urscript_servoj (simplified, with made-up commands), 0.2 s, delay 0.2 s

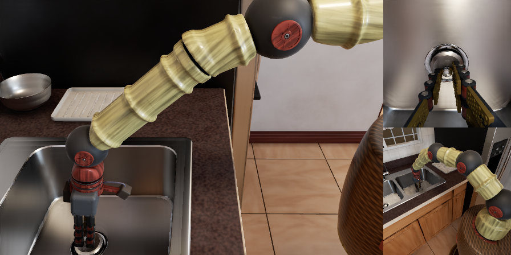R joints 41 59 24 47 0 39 0, 654 -539 41, 14 -13 -98, 65 76 0, 19. Torso joints 242. Camera 837 21 731, -57 -59 -58, -72 70 -1
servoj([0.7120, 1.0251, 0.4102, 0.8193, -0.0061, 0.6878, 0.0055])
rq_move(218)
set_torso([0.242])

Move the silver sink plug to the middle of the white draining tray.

servoj([0.7163, 0.9096, 0.3933, 0.8740, -0.0031, 0.7693, -0.0008])
rq_move(255)
